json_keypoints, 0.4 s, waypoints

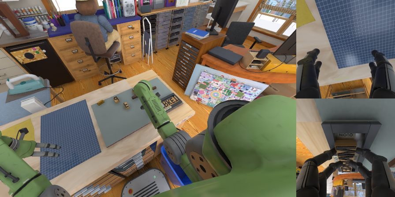R 462 -293 52, -1 -45 -89, 99 10 -7, 45, tips 18 -29 146, 18 31 147, -18 15 143, -18 -15 144. L 436 385 95, 2 1 -100, -18 -98 -1, 126, tips 18 74 147, 18 -74 147, -18 -74 147, -18 74 147. Base. Head -26 51. Camera 102 -32 690, 56 -27 -78, -44 -90 0
{"right": {"points": [463.4, -238.7, 159.0, 429.7, -296.5, 54.3, 494.0, -289.8, 49.9], "thumb": [18.1, -29.3, 146.3], "index": [18.4, 31.5, 146.5], "middle": [-18.4, 14.8, 143.3], "ring": [-18.4, -15.3, 143.5]}, "left": {"points": [434.3, 384.1, 214.7, 423.1, 313.0, 94.0, 449.2, 456.8, 95.4], "thumb": [18.4, 74.0, 146.6], "index": [18.4, -74.1, 146.5], "middle": [-18.4, -74.1, 146.5], "ring": [-18.4, 74.1, 146.5]}, "base": [0.0, 0.0, 0.000], "head": [-0.451, 0.896]}

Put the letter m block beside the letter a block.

{"right": {"points": [460.6, -238.0, 159.1, 426.5, -295.7, 54.0, 493.6, -288.9, 50.2], "thumb": [18.1, -30.2, 146.3], "index": [18.4, 33.4, 146.8], "middle": [-18.4, 16.3, 143.3], "ring": [-18.4, -16.8, 143.5]}, "left": {"points": [433.6, 383.9, 215.2, 422.5, 312.7, 94.6, 448.4, 456.5, 95.8]}, "base": [0.0, 0.0, -0.001], "head": [-0.437, 0.895]}
